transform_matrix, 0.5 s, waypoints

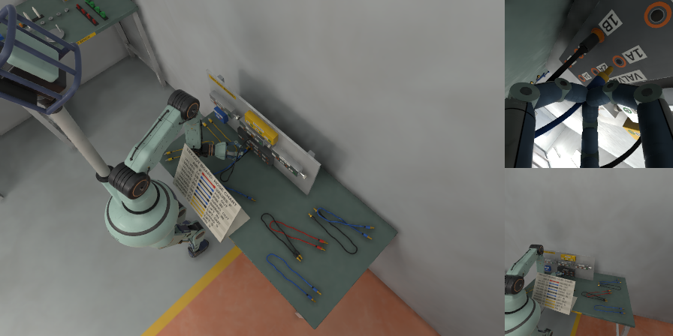R 496 -103 856, 71 -68 -18, 32 9 94, 1, tips 0 -10 134, 4 3 131, -8 7 135. Base. Camera 20 -705 2278, 28 32 -90, 72 -70 -2
matrix: 0.623 0.324 0.712 0.496 0.728 0.093 -0.679 -0.103 -0.286 0.942 -0.177 0.856; gripper: 0.001; thumb: 0.000 -0.010 0.134; index: 0.004 0.003 0.131; middle: -0.008 0.007 0.135
base: 0.000 0.000 0.000

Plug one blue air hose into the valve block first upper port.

matrix: 0.651 0.337 0.680 0.504 0.699 0.083 -0.710 -0.102 -0.296 0.938 -0.182 0.859; gripper: 0.000; thumb: 0.000 -0.002 0.128; index: -0.002 -0.001 0.126; middle: 0.002 -0.001 0.126
